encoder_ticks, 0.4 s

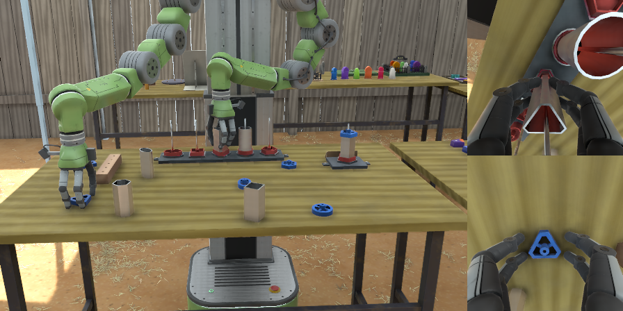R joints 26 36 18 34 147 105 -57, 581 -441 15, 0 0 -100, -100 3 0, 64, tips 18 -40 146, 18 40 147, -18 40 147, -18 -40 147. L joints -61 -39 63 81 48 -132 -41, 230 -70 54, 1 -2 -100, 86 51 0, 8, tips 19 12 145, 18 -12 145, -18 -26 145, -18 25 145. Torso joints 780. Base. Camera 1680 -54 478, -95 2 -31, 2 100 -2
2343,2454,2250,2430,3719,3244,1397,64,18,-40,146,18,40,147,-18,40,147,-18,-40,147,1357,1609,2767,2970,2598,547,1586,8,19,12,145,18,-12,145,-18,-26,145,-18,25,145,780,0,0,2048

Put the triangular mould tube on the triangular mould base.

2344,2458,2247,2427,3720,3242,1398,64,18,-41,147,18,40,147,-18,40,147,-18,-40,147,1357,1610,2764,2965,2596,549,1586,0,18,-6,136,18,16,130,-18,4,133,-18,-4,133,780,0,0,2048
